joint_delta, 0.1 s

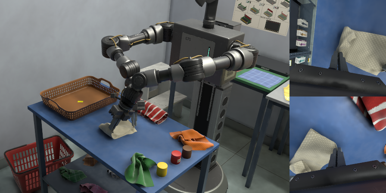R joints 82 21 -98 101 -62 -17 118, 531 -60 26, 19 28 -94, -74 67 5, 2. L joints 92 -7 -117 58 -44 4 64, 675 -73 59, 33 -29 -90, -93 8 -37, 4. Torso joints 703. Base. Camera 1591 918 947, -67 -58 -47, -68 73 7

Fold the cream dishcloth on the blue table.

R494493502486511495490501 L500500500500500500500496 B500500500
